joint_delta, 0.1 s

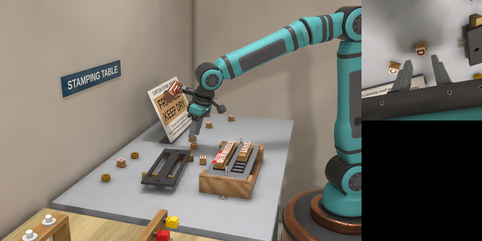R joints -10 1 112 -9 56 38, 684 78 64, 22 -10 -97, 40 92 0, 37. Camera 714 1428 527, 1 -96 -29, -100 -1 -1

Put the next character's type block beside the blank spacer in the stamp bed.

R499502507499492502500
